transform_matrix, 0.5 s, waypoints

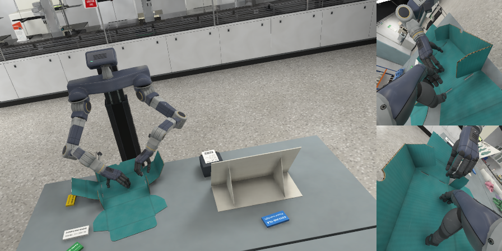R 568 -62 814, 4 3 -100, 26 97 4, 96, tips 15 -14 121, 21 106 124, 4 107 125, -12 107 121, -28 104 102. L 570 94 863, 19 -5 -98, -11 99 -7, 26, tips 15 -27 124, 21 -67 125, 4 -67 126, -12 -68 122, -27 -70 109. Base. Camera 2021 159 1932, -86 13 -50, 23 96 -14
right matrix: -0.965 0.260 0.035 0.568 0.261 0.965 0.027 -0.062 -0.027 0.035 -0.999 0.814; gripper: 0.096; thumb: 0.015 -0.014 0.121; index: 0.021 0.106 0.124; middle: 0.004 0.107 0.125; ring: -0.012 0.107 0.121; little: -0.028 0.104 0.102
left matrix: -0.977 -0.106 0.187 0.570 -0.117 0.992 -0.048 0.094 -0.181 -0.069 -0.981 0.863; gripper: 0.026; thumb: 0.015 -0.027 0.124; index: 0.021 -0.067 0.125; middle: 0.004 -0.067 0.126; ring: -0.012 -0.068 0.122; little: -0.027 -0.070 0.109
base: 0.000 0.000 0.000

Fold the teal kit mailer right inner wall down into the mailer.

right matrix: -0.961 0.275 0.006 0.565 0.275 0.961 0.013 -0.064 -0.002 0.014 -1.000 0.784; gripper: 0.090; thumb: 0.019 -0.008 0.123; index: 0.022 0.106 0.124; middle: 0.002 0.103 0.128; ring: -0.013 0.106 0.122
left matrix: -0.977 -0.107 0.183 0.651 -0.118 0.992 -0.048 0.101 -0.177 -0.068 -0.982 0.860; index: 0.021 -0.068 0.125; middle: 0.004 -0.067 0.125; ring: -0.012 -0.067 0.122
